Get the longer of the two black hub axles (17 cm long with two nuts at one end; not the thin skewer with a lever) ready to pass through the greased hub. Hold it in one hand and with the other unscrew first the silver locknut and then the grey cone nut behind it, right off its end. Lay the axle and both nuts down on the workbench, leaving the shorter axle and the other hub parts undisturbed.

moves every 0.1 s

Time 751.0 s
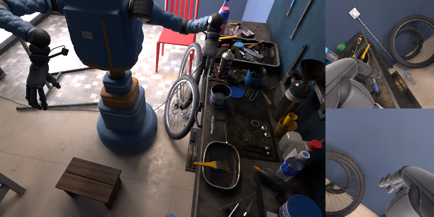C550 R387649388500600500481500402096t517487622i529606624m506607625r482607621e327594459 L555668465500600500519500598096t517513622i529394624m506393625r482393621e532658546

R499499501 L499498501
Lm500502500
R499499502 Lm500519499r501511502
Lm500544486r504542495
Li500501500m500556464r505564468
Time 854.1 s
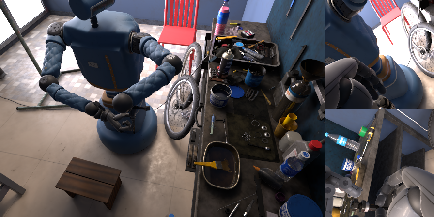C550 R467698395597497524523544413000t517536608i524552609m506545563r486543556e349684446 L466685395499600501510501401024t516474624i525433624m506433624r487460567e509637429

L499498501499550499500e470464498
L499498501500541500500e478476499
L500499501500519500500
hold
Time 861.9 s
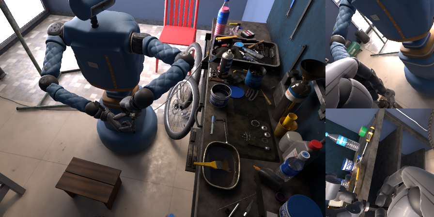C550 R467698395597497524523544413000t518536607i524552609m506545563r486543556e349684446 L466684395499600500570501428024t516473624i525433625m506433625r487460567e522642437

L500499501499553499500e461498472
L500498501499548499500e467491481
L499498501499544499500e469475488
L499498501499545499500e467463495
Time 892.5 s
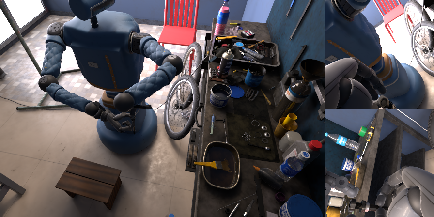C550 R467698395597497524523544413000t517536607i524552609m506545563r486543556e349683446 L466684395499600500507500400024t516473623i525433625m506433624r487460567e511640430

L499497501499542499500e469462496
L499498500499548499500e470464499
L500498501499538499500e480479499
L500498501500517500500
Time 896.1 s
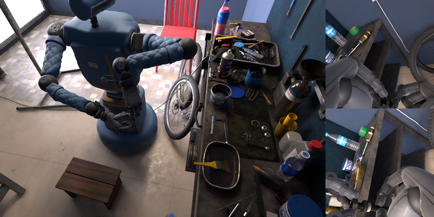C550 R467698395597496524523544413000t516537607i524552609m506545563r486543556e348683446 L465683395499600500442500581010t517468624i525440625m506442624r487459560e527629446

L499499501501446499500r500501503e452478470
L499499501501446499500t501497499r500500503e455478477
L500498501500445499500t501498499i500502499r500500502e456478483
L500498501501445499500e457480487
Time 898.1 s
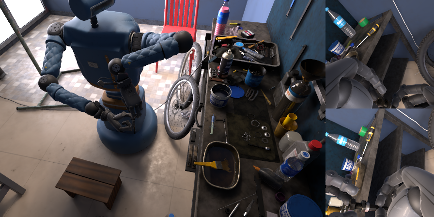C550 R467698396597497524523544413000t517537607i524552609m506545563r486543556e349683445 L465684395500600501439499579024t517473623i525432625m506433625r487460566e521620445

L500498502500552501500
L500498503500550501500
L500498502500547500500
L500499501500544500500
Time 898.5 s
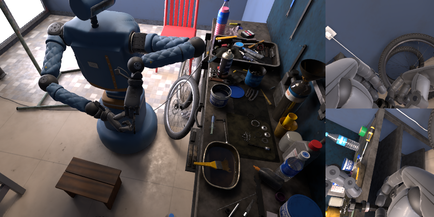C550 R467698396597497524523544413000t517537607i524552609m506545563r486543556e349683445 L465683396500600501511499599024t517473623i525433624m506433625r487460566e538635458

L500499501500541500500
L501499502499539500500e508511510
L500498502499539501500
L500498501500539500500e499509494
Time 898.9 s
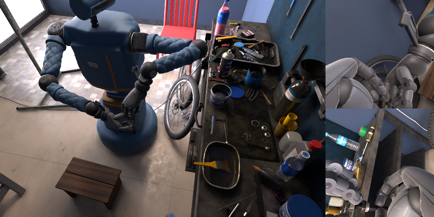C550 R467698396597497524523544413000t517537607i524552609m506545563r486543556e349683446 L465683396500600500571500570024t517473623i525433624m506433625r487460566e542641463

L500499501500539500500
L500499501500540500500e493505484
L500498501499542500500
L500499502500543500500
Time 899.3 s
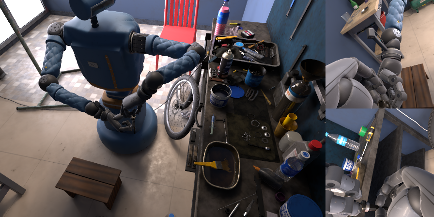C550 R467698395597497524523544413000t517537607i524552609m506545563r486543556e349683446 L466684396500600501599500516024t517473623i525433624m506433625r487460566e539644456

L500498501500547500500
L500498501499552500500
L499499501499554500500e464495461
L499499501500554499500
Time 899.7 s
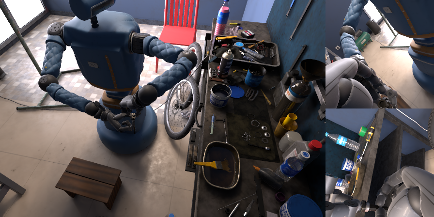C550 R467698395597497524523544413000t517537607i524552609m506545563r486543556e349683445 L466683396499600500581501441024t517473623i525433624m506433625r487460566e528642442

L499498500500554499500e458494466
L499499501499554500500
L500499501499550499500e465495478
L500499501499545499500e468481485
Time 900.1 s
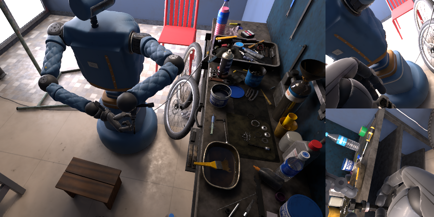C550 R467698395597497524523544413000t517537607i524552609m506545563r486543556e349683445 L466684395499600501516501401024t517473623i525433624m506433625r487460566e512640431

L499498501499544499500e467465494
L499497501499549499500e468463497
L499497501500546500500e474472499
L500499501500526500500
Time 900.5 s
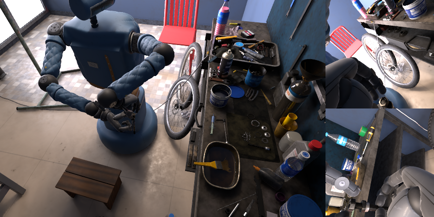C550 R467698395597497524523544413000t517537607i524552609m506545563r486543556e349683446 L466683395500600501452501412024t517473623i525433624m506433625r487460566e501626429

L500499501
hold
L499498501500500500500
hold
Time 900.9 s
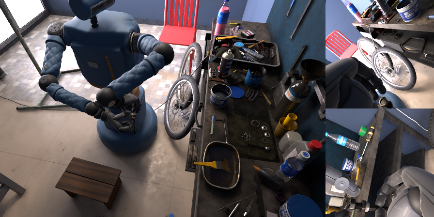C550 R467698395597497524523544413000t517537607i524552609m506545563r486543556e349683446 L466683395500600501450500413024t517473623i525433624m506433625r487460566e500625429

hold
L499499502t500497500i500503500m500504500
L499499502499499499500t500496500i500504500m500505500
Lm500505500
L499498501500496500500t500497500i500504500m500504500
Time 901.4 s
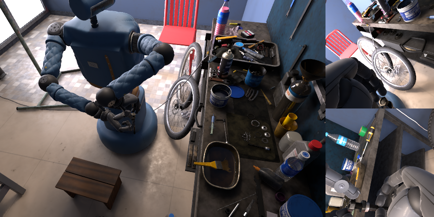C550 R467698395597497524523544413000t517537607i524552609m506545563r486543556e349683446 L466683395500600500451500413016t517470623i525436624m506438625r487460566e500625429

L500498502500477500500t500497500i500504500e501501500
L500499502499457500500t500501500i500499500m500501500
L500498502499448500500t500494498i500502499m500503498r500500499
L500499502500446501500t501487496i500505498m500506497r500500497
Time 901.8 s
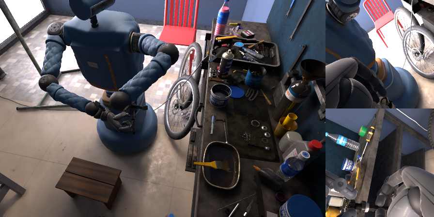C550 R467698395597497524523544413000t517536607i524552609m506545563r486543556e349683446 L466683395501600499514499401012t517468623i525438624m506441624r487460566e506626431

L500499502500446501500t502480494i499510497m500509496e534518512
L500498503500446500500t503481493i499511497m500508497r500500497e540522518
L500498503500446500500t503484494i499512496r500500497
L499498503500446500500t503487495i499513496m500502500
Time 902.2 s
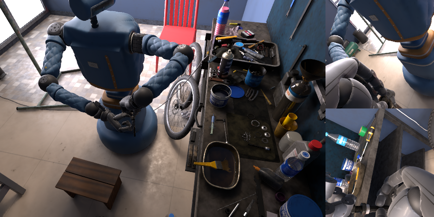C550 R467699395597497524523544413000t517537607i524552609m506545563r486543556e349683445 L466684395501600500576499435002t516461621i525437625m506449620r487460562e523633440

L498498503500446500500t503492498i499510497m500500501r500500497
L498500503499447500500t502496499i500504499m500499501r500500497
L499500502499451500500t501497499i500501500m500498501
L499500502499456501500t501500500i500499500m500497501r500499498
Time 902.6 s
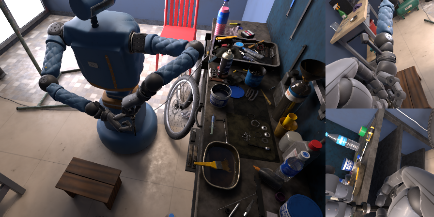C550 R467699396597497524523544413000t516537607i524552609m506545563r486543556e348683446 L466683396500600500598500517000t517459621i524444623m506448622r487460559e537637455

L499501502499460500500t500503501i500498501m500496502
L499501502499462500500t500505502i500497502r500498500
L498501502499464500500r500499501
L498501502500464499500r500500502e503504503
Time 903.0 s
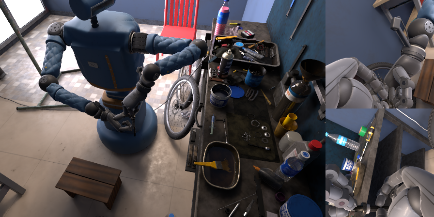C550 R467699396597497524523544413000t516537607i524552609m506545563r486543556e348683446 L466683396499600500578500563003t517462622i525441624m506444623r487458558e542640462

L498501502500463499500t500505502i500499500m500496501r500502508
L499502501500463499500t500505502e497499493
L499501501499476499500t500506502r500500506
Lr500500502
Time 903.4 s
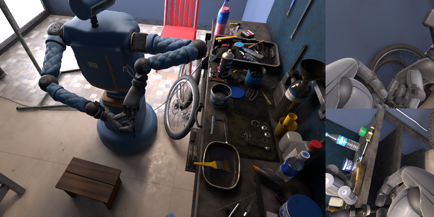C550 R467699396597497524523544413000t516537607i524552609m506545563r486543556e349683446 L465683396499600500538500593010t516467624i525440624m506440624r487460566e541640461

Lt501503501
R499498503 L499498501500500500500
hold
R499498502
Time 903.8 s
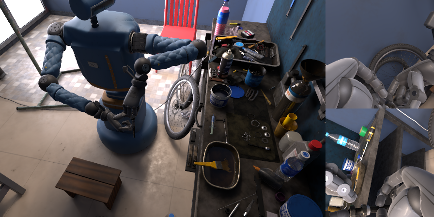C550 R467698396597496524524544413000t516537607i524552609m506545563r486543556e348683446 L465682396499600500537500593012t516468624i525440624m506440624r487460567e541640461

L500500502t501500500
Lt501499500
hold
Lt501506499i501494500m500494500
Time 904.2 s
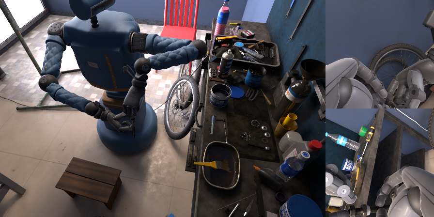C550 R467699396597497524523544413000t516537607i524552609m506545563r486543556e348683446 L465682396499600500538500593010t517467624i525440624m506440624r487460567e541640461

L499499501499500499500t501509499i501493500m500493500
Lt501510499
Lm500497500
L499499501500510500500t500501500
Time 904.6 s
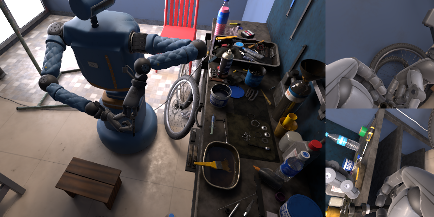C550 R467698396597497524523544413000t516537607i524552609m506545563r486543556e349683446 L465683396500600500540500592027t518477623i525433624m506433624r487460567e541640461

L499499502500526500500t499498500
L500498502500536500500
L501498501500538500500t499498500
L500498501500538500500
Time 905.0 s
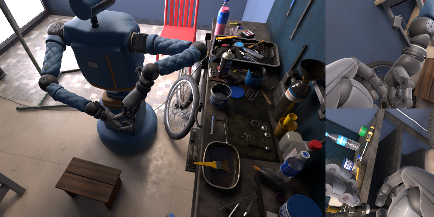C550 R467699396597497524523544413000t516537607i524552609m506545563r486543556e349683446 L466683396500600501580500559025t517474623i525433624m506433624r487460567e542643462

L500498501499539500500
L500499501499541499500
L500499501500543499500
L499499501500547500500
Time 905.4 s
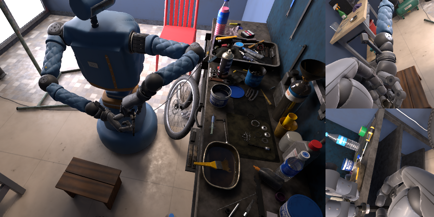C550 R467699396597497524523544413000t516537607i524552609m506545563r486543556e349683446 L466683396501600500600499509024t517474623i525433624m506433624r487460567e537642454

L500499501500551500500
Rt508514494 L500499501500553500500
L499499501500554500500e462496464
L499499501499554499500
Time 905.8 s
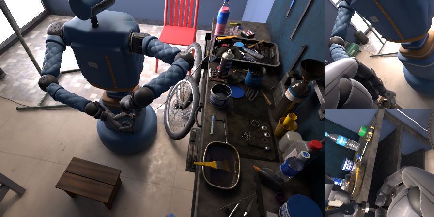C550 R467699395597497524523544413000t517537607i524552609m506545563r486543556e349683446 L466683396499600500576500435024t517474623i525433624m506433624r487460567e524641439

L499499500499553499500e460495471
L500500500500551499500
L499500501500547499500e467484484
L499499501499545499500e470468492
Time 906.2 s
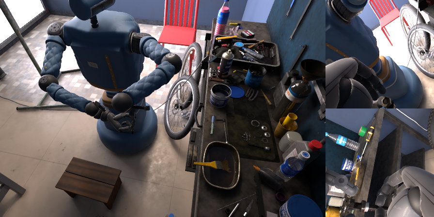C550 R467699395597497524523544413000t518536607i524552609m506545563r486543556e349683446 L466684395499600500500500400024t517474623i525433624m506433624r487460567e509638429

L500497501498547499500e470462498
L500498501499546499500e474469500
L499499501500528499500
L499498501500509500500
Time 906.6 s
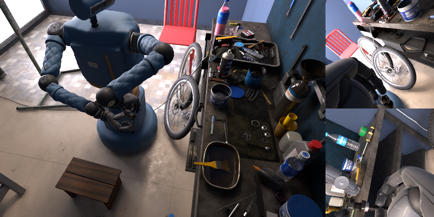C550 R467699396597497524523544413000t518536607i524552609m506545563r486543556e349683446 L466683395500600500450500413024t517474623i525433624m506433624r487460567e500625430

L500499501500501500500
hold
Lt500498500i500503500m500503500
L499499502t500496500i500504500m500505500
L499499502i500504500
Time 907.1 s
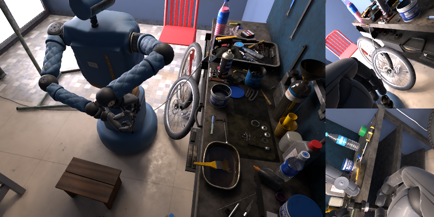C550 R467699396597497524523544413000t518536607i524552609m506545563r486543556e349683446 L466683395500600500450500413021t517473623i525435625m506435625r487460567e500625429

Lt500497500i500505500m500505500
L499498502500495500500t500497500
L499498502500475500500t500497500i500500501e502503500
L500499502499455500500t500497500i500499500
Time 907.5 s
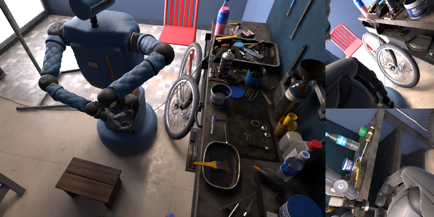C550 R467699396597497524523544413000t518536607i524552609m506545563r486543556e349683446 L466683395500600500465500406013t517469623i525439625m506440625r487460567e501625430

L501499502499447500500t500499500i500502500m500501500e518505506
L500498502500446501500t501493498i499507498m500504498r500499498e527510510
L500498502500446501500t502488496i499509497m500507497r500500497e535518513
L500499503500446500500e540522518
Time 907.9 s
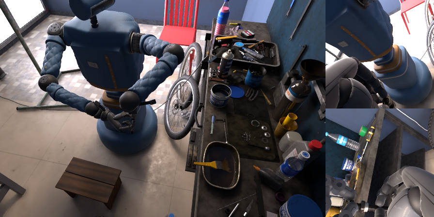C550 R467699396597497525523544413000t518536608i524552609m506545563r486543556e349683445 L466684395500600499545499411007t516466623i525441624m506444623r487459565e514630435

L500498503500446500500t502490497i500506498r500500497
L500497503500446500500t502493498i500505499m500501500r500500497
L499498503499446501500t502495499
L498499503499447501500r500500497e532507535
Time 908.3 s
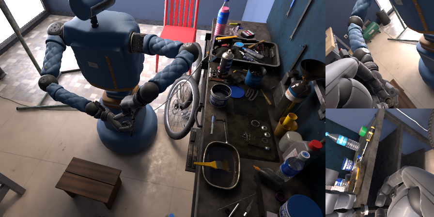C550 R467699396597497525523544413000t517536608i524552609m506545563r486543556e348683446 L466684396501600500596499473002t516463622i524443624m506447622r487460561e531636448

L498498503500451501500t502497500i500503499m500499501
L498498503500456500500t502498500i500502499r500500497
L498499503499460500500t502500501i500501500m500498502r500499499e513504520
L498499503499463500500t502501500i500500501m500498501
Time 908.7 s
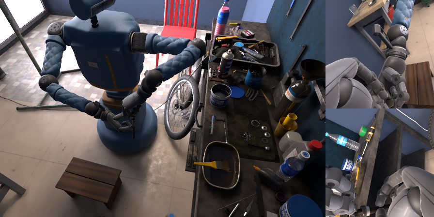C550 R467699396597497524523544413000t516536607i524552609m506545563r486543556e348683446 L466683396501600500591499541004t515465623i524443624m506446623r487460559e540638460

L498499503499464500500m500498501r500499502e507508509
L498499502499464500500t502501500r500500503e504509503
L498499502499463500500i500500499m500498500r500500504e500506497
L498498502499463499500
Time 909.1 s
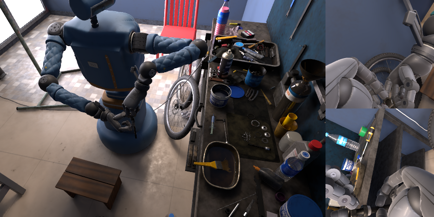C550 R466699396597497524523544413000t516537607i524552609m506545563r486543556e348683446 L465683396500600500556500583007t516467623i524443625m506444624r487459561e542641462

L498499501500461499500t502500500r500500503e491494485
L498498501500458500500r500501502
L498499501499456499500t502499500
L498498501499453499500t502496499m500501500
